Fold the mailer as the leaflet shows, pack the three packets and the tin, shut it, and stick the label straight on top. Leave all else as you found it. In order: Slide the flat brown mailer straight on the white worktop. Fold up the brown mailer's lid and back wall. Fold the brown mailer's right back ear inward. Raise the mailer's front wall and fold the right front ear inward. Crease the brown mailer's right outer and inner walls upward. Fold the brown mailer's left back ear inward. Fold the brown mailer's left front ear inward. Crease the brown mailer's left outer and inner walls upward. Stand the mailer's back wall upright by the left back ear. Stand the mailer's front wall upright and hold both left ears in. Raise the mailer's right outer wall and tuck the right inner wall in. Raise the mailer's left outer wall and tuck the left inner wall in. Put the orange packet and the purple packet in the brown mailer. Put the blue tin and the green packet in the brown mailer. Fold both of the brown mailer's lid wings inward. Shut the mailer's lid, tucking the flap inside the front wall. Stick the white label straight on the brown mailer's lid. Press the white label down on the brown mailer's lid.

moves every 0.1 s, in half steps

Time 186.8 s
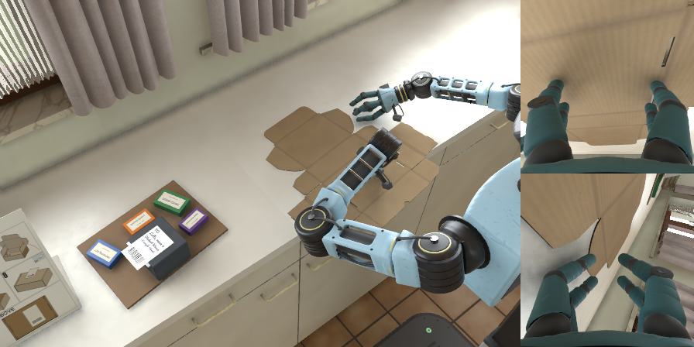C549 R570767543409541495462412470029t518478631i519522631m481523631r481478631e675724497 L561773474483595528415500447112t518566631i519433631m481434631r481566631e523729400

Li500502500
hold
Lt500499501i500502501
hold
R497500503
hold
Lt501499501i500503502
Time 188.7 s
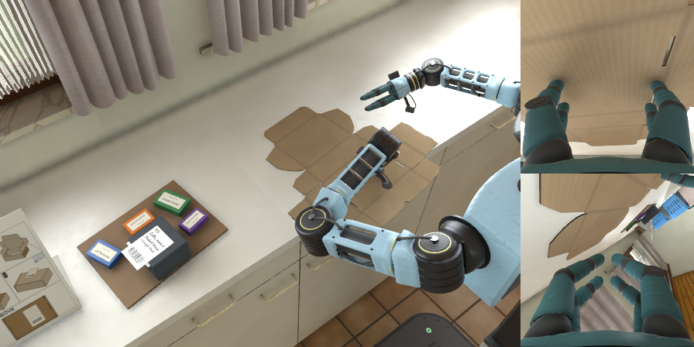C549 R576750535409531474502440420007t518490631i519513631m481512631r481487631e681723497 L561773475483595527415500448112t519567630i519433630m481434631r481566631e524729400

R541452442558442531500t500506500i500495500m500494500r500505500
R542458439552446534500i500495500m500494500r500505500
R545466435547448539500i500495500r500505500 Lt500497502
R547472434544452540500i500495500r500505500 L498518499501500502500i500506502
R548482430545458540500t500508496i500488494m500488494r500511495
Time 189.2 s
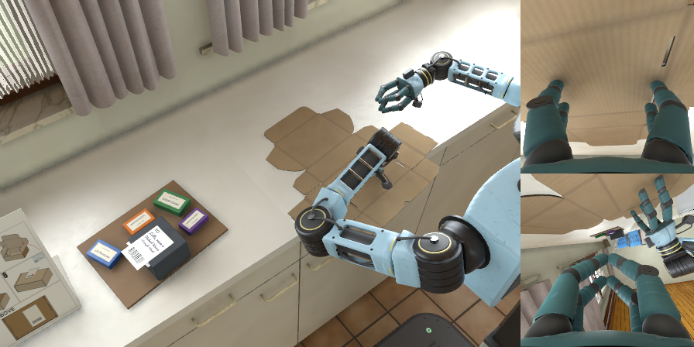C549 R585742522416524452543478412000t518495632i519508632m481506632r481492632e686724496 L561773475483595527415500448112t519567631i519433631m481434631r481566631e523729400

R550490429547468539500t500504498i500495497m500494497r500504498e556506485 L498518499
R549498427551478538500
R548504430551488536500i500494498m500494498r500505498 Li500506503
R534506448538494527500i500494498r500505498 Lt501496502
R519504468
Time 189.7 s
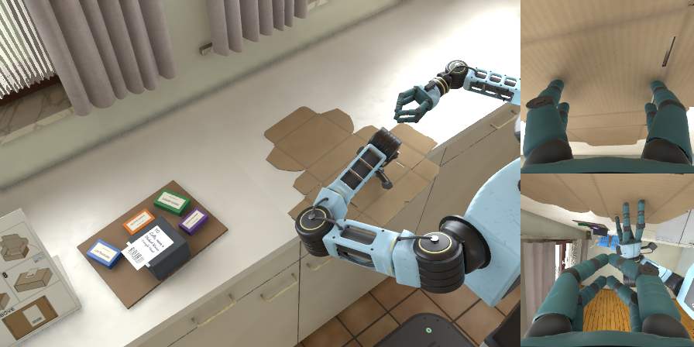C549 R594741508417521448555520419000t518495631i519508632m481505632r481492631e701725491 L561773475483595527415500448112t518567631i519433631m481434631r481566631e523729400

Rm500494497
Rm500495497 Lt501495502
Ri500495497
hold
Rt500503498
Ri500495498r500504498 Li500507502
Rt500502499
Rt500502499
Rr500504498
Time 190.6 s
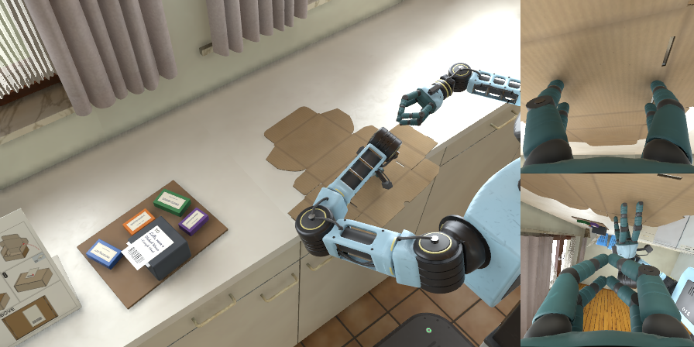C549 R595741507417520448556524420000t518495631i519508631m481505631r481492631e702725490 L561773475483595527415500448112t519567631i519433631m481434631r481566631e524729400

hold
Ri500496498m500496498 Lt500494501
Li500508503
hold
hold
Rt500502499
Lt501494503
Rr500503498 Li500509504
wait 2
R498504501 Li500509503
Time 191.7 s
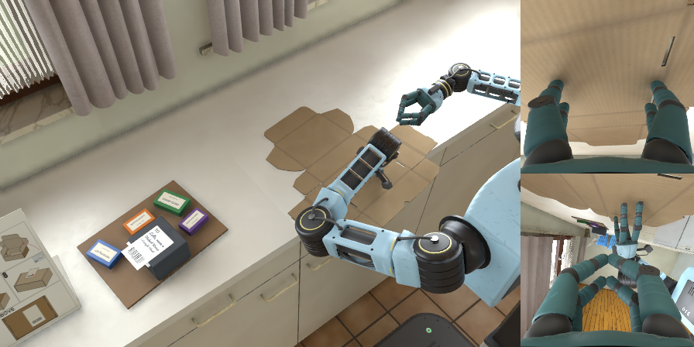C549 R595741507417520448556524420000t518495631i519508631m481505631r481492630e702725490 L561773474483595527415500448112t519566631i519433631m481434631r481566631e523729400

R497508503 Li500510503
R497512503
R497512503 L497512495
L488484476
R498504499 L473454453
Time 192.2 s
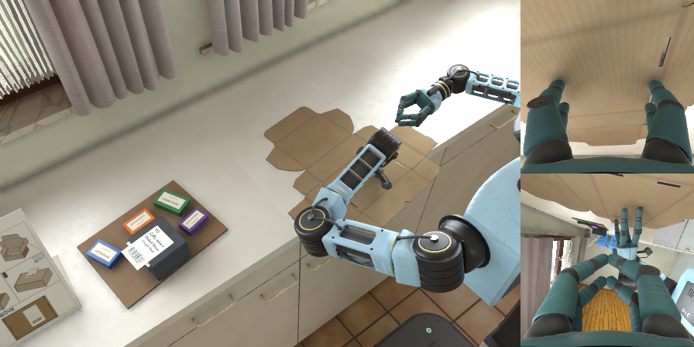C549 R595744508417520448556524420000t518495631i519508631m481505631r481492630e702726490 L560772473483595527415500448109t519562632i519437632m481434631r481566631e523729399

L442442426i500509503
L409444406t500502499i500498499
L384460402t499505498i500493498e442464372
Rt500501499i500497498 L366474407e451460360
L358480415i500495498
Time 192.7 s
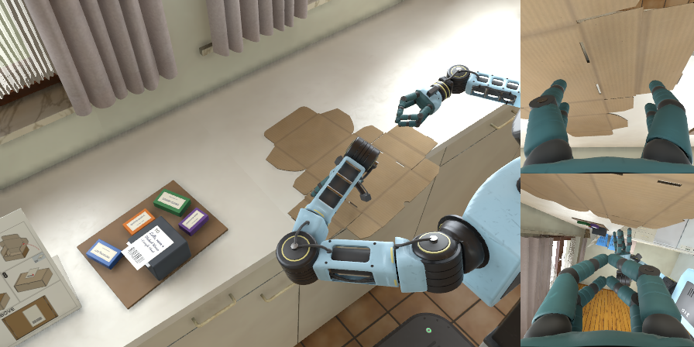C549 R595743507417520448556524420000t518495631i519508630m481505631r481492630e702726490 L540763456483594528415500448112t518565631i519436632m481434631r481566631e512723379

R501502496502500501500 L353482418
R515508478518500512500t500502499 L353482420
R528516458533500524500m500497498 L362484422
R539524444545500532500 L401488443
R544530439550500534500 L446492467
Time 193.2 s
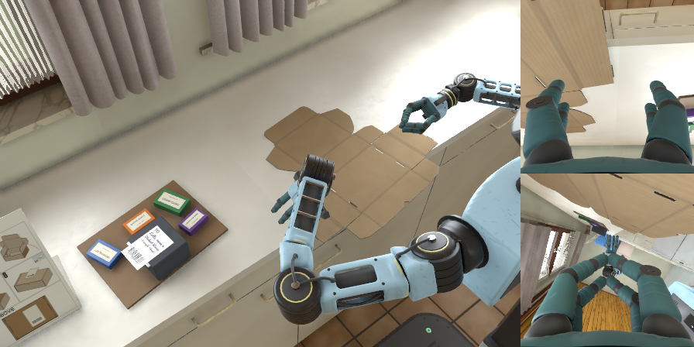C549 R599746501414519452551545427000t518495630i519508630m481505630r481492630e708725487 L514760442483595528415500448112t518566631i519434631m481434631r481566631e510715353

R541534444548500533500
R535534454543498530500
R529532461536498526500
R523528467530498521500i500496499
R515518478521498515500
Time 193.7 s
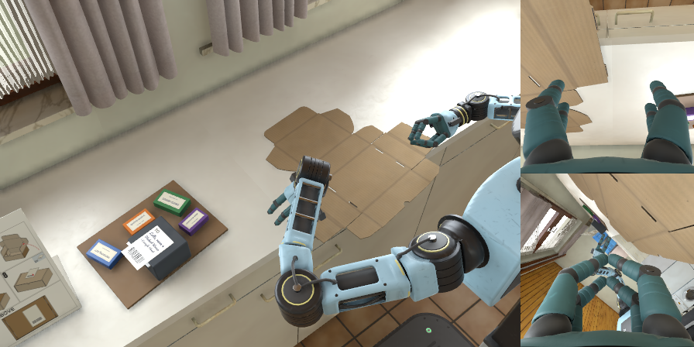C549 R605752493411515456540572443000t518495630i519508630m481505630r481492630e718724481 L512760442483595528415500448112t518566631i519434631m481434631r481566631e510715351

R506506490507500504500
R486480518480500487500
R466454546454500466500 L507500502
R452442568435500455500 L538502517
R443444581426500447500 L573506535
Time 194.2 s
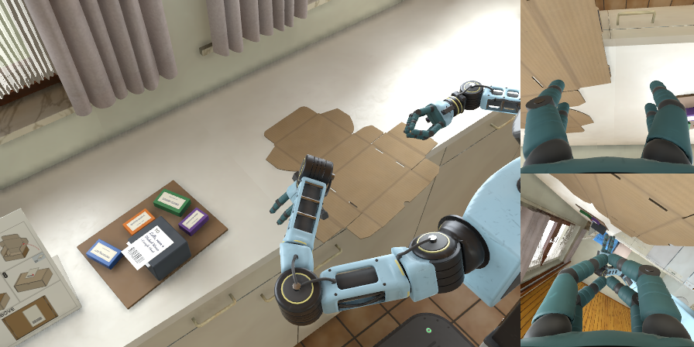C549 R600747500414518452550550429000t518495630i519508630m481505630r481492630e713725484 L515760443483595527415499448112t518566631i519434631m481434631r481566631e510715352

R438456588424500445500 L601508548
R436466589426500445500 L615508553e500526595
R443478577436502453500e382490547 L620508556
R454488562449502462500e397486535 L620508556
R463496549459502469500 L618508556498502499500
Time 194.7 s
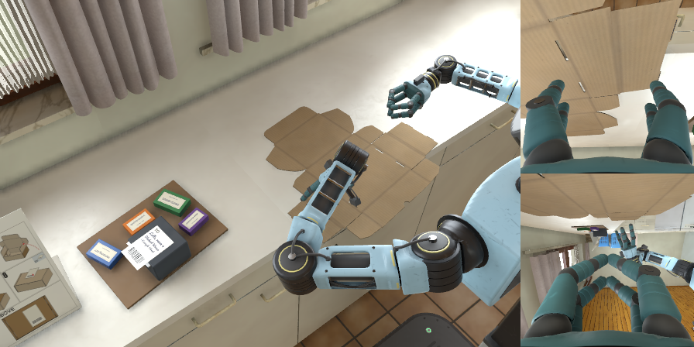C549 R589742516421521443558495418000t518495630i519508630m481505630r481492630e690725494 L538762454482595527415499448112t518566631i519434631m481434631r481566631e510721371

R469502541467502476500 L617510561492504494500
R478502528477502483500 L609516569480506489500
L601520579470510481500
L596524585461512477500
L592526584461512477500
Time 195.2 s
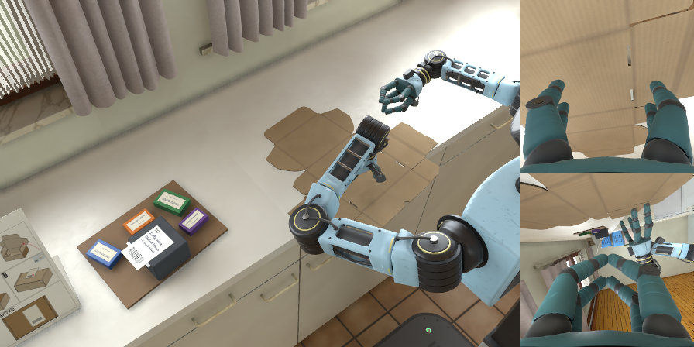C549 R585742521422520440556479420000t518495630i519508630m481505630r481492630e680724497 L559766470493599510412499452112t518566631i519434631m481434631r481566631e521725398

R501498498500500500500 L567538559471510483500
L540548533485506489500
L515550511
L502546499
L499530496
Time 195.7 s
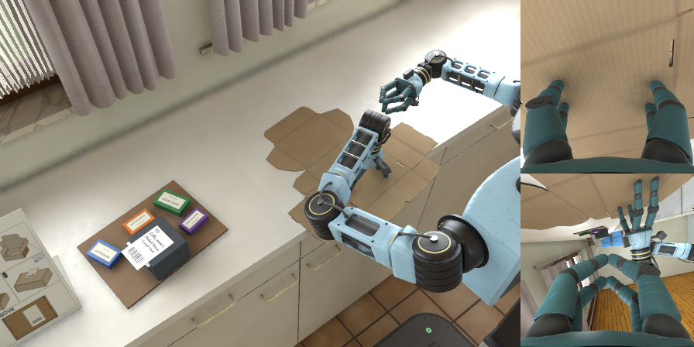C549 R585742521422520440556479420000t518495630i519508630m481505630r481492630e680724497 L566774476500600500411500455112t518566631i519434631m481433631r481566631e530727409

hold
Ri500497499
L498516499
hold
Li500500501
Rt500500499i500498499m500498499r500502499 Lt501499501
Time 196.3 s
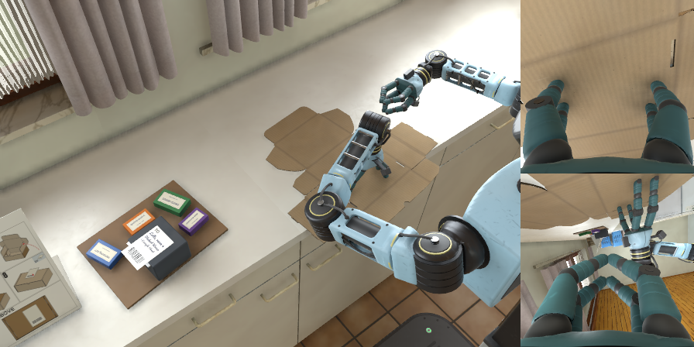C549 R586742520422520440556479420000t518495630i519508631m481505630r481492630e679724497 L566774476500600501411500455112t518567631i519434631m481433631r481567631e530728409

Rt500494500i500504500m500505500r500496500 Lm500501501r500499501
Rt500488501i500510501m500512501r500491501 Lr500498501
Rt500488501i500511501m500513501r500489501
Rr500492501 Li500501500
Rt500497500i500504500m500505500r500496500
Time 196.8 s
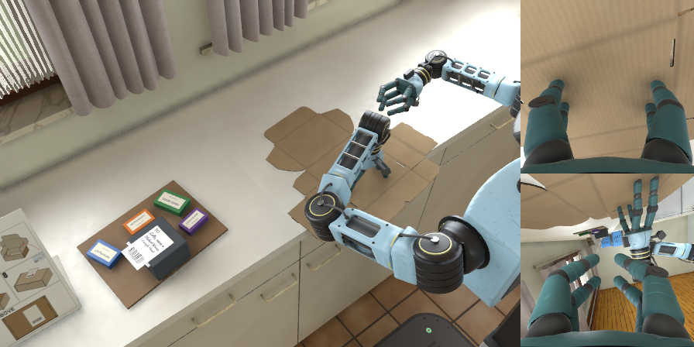C549 R586742520422520440556479420020t518482631i519518631m481518631r481482631e679724497 L566774476500600501410500455112t519566631i519434631m481434631r481567631e530727409

R503500510495506495500i500501500m500501500r500499500
R506500531487516489500t500501500
R513502548482524486500i500499500r500501500 Lm500502500
R519502559482530488500m500499500
R524504560485530489500 Lt500498500r500498501
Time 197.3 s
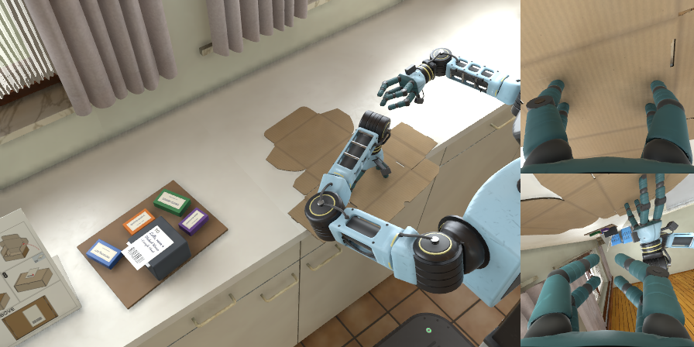C549 R588742528417521449544468416019t518482631i519518631m481518631r481482631e680724497 L566774476500600500410500455112t519567631i519434631m481434631r481567631e530727409

R526504561487530491500t500501500i500499500m500499500r500501500
R524504552492524492500 Lr500497501
R514502531495516495500
hold
R501500504 Lt500498501
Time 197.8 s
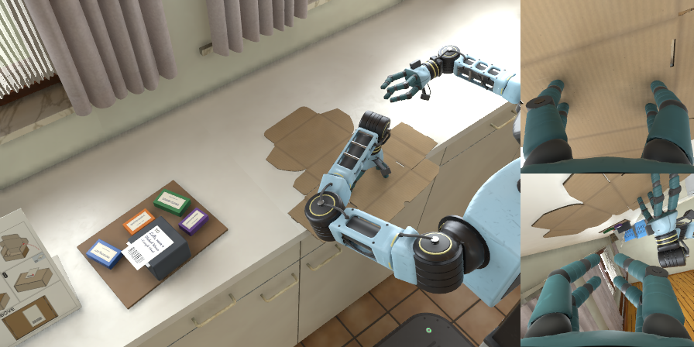C549 R591743536411522459531462413018t518483631i519517631m481517631r481483631e683723496 L566774476500600501410500455112t519566630i519434631m481434631r481567631e530728409

Lm500502501
Lr500497501
hold
L499514496498504501500i500502501r500496501
L499516496498510501500t500498501
L498516494498512501500
L500514494500516500500
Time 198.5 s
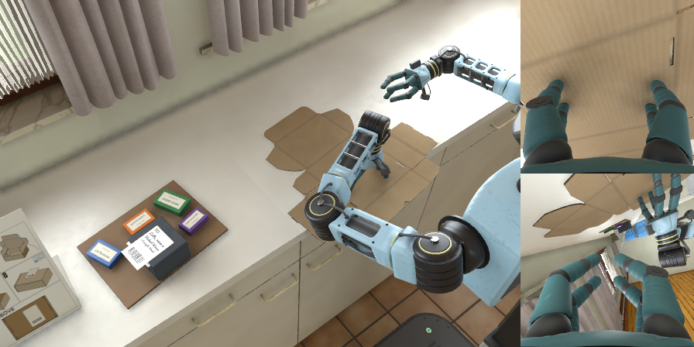C549 R591743537411522459531462413018t518483631i519517631m481517631r481483631e683723496 L566774476500600500409500458112t519566631i519433631m481434631r481566630e530727409

L500514494500518500500m500502502
L500514494500518500500m500503502r500496502
Lt498498501i500504502
hold
hold
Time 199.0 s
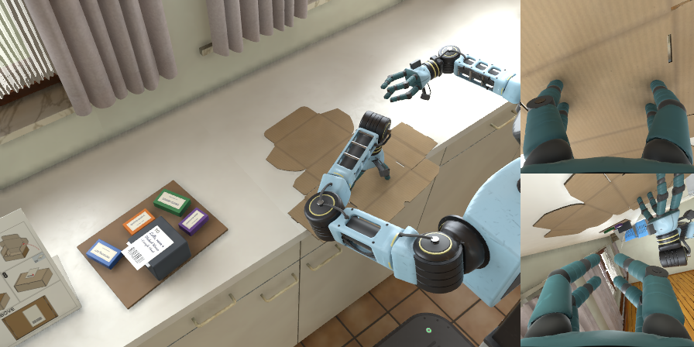C549 R591743537411522459531462413018t518483631i519517631m481517631r481483631e683723496 L567774475500600500407500464112t519566631i519433631m481433631r481567631e530727409

hold
L497516495498510501500i500505502r500495502
L498516494498514501500
L498516492499516502500m500504501
L498516492501518502500t498498501i500506502
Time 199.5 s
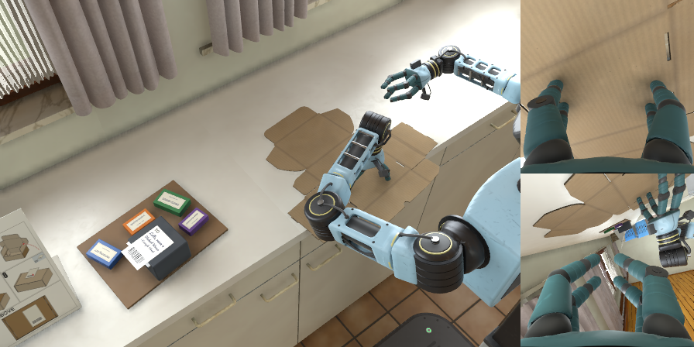C549 R591743537411522459531462413018t518483631i519517631m481517631r481483631e683723496 L567774475500600500405500469112t519566631i519432631m481433631r481566631e529727409

L498516492500518500500
L498516492498518501500r500495502
Li500507502
hold
hold
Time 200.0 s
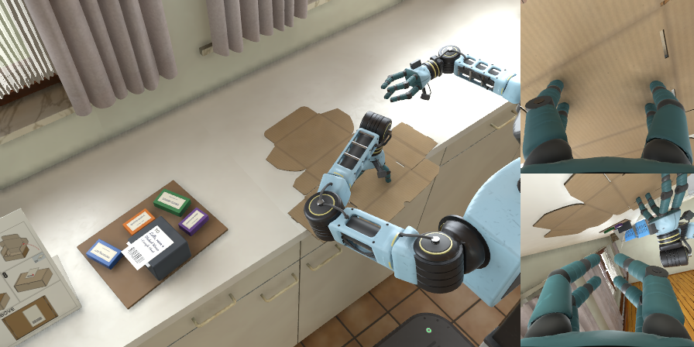C549 R591743537411522459531462413018t518483631i519517631m481517631r481483631e683723496 L567774475500600500403500475112t518566631i519433630m481434631r481566631e529727408

hold
R492512484507508478500t500488500i500512500m500512500r500488500 L497482495i500507503m500504502
R484524469511516454500t500476500i500524500m500524500r500476500 L492452494500506500500
R478532456516524436500t500466500i500534500m500534500r500466500 L463442493508504500500t500499501
R476534448519526429500t500463500i500539500m500539500r500461500 L433448488516500500500t501501500i500499500m500499500r500501500
